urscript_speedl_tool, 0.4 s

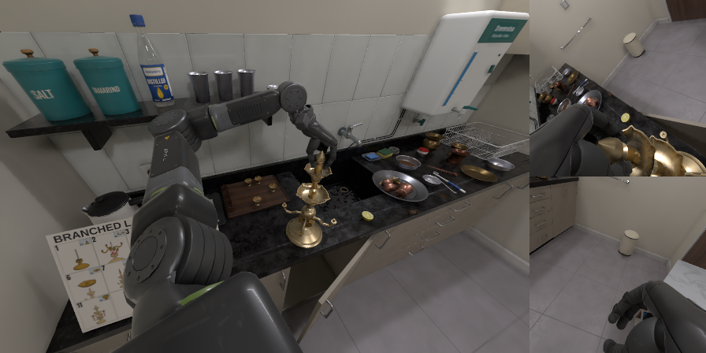R 487 444 -643, -9 94 32, 96 0 29, 19, tips 15 30 124, 23 64 125, 7 64 125, -10 40 66, -22 39 59. L 169 311 462, 0 100 0, -100 0 2, 14, tips 16 -32 124, 23 -65 125, 5 -59 124, -10 -43 56, -22 -42 51. Base. Head 57 38. Camera 666, 0 62 79, 100 0 0

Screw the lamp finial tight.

speedl(in_tool([0.000, 0.000, 0.000, 0.00, 0.00, 0.00]), a=5) # right
rq_move(204) # right
set_thumb([0.000, 0.000, 0.000]) # right
set_index([0.000, 0.000, 0.000]) # right
set_middle([0.000, 0.000, 0.000]) # right
set_ring([0.000, 0.000, 0.000]) # right
set_little([0.000, 0.000, 0.000]) # right
speedl(in_tool([0.000, -0.001, 0.000, -0.02, 0.02, 0.51]), a=5) # left
rq_move(255) # left
set_thumb([-0.005, 0.000, 0.000]) # left
set_index([0.000, 0.000, 0.000]) # left
set_middle([0.000, 0.000, 0.000]) # left
set_ring([0.000, 0.000, 0.000]) # left
set_little([0.000, 0.000, 0.000]) # left
set_base([0.000, 0.000, 0.000])
set_head([0.00, 0.00])
